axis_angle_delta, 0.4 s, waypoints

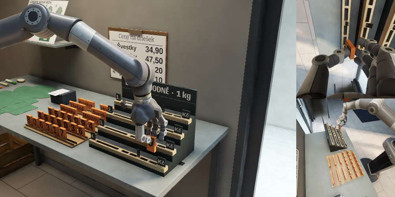R 589 -526 993, 20 6 -98, 95 24 21, 8, tips 0 0 170, 30 37 178, 0 30 179, -30 37 178. Camera -56 -1275 1517, 61 71 -34, 76 -65 0

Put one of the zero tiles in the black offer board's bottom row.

position: 0.3 -0.6 -0.3; rotation: -0.31 -0.77 -0.56 0.8; gripper: 0.0; thumb: 0.0 0.2 -0.1; index: 0.0 0.0 0.0; middle: 0.0 -0.4 -0.1; ring: 0.0 0.0 0.0
